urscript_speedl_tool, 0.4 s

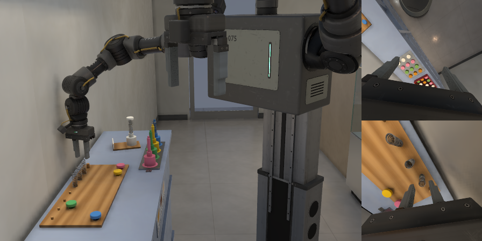R -419 563 1479, -1 100 0, -93 -1 37, 36. L 22 133 692, 0 100 0, 66 0 -75, 110. Base. Camera 657, -1 28 96, 100 3 0

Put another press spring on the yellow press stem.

speedl(in_tool([-0.001, 0.001, 0.031, 0.00, 0.00, 0.00]), a=5) # right
rq_move(172) # right
speedl(in_tool([0.000, 0.000, 0.000, 0.00, 0.00, 0.00]), a=5) # left
rq_move(0) # left
set_base([0.000, 0.000, 0.000])
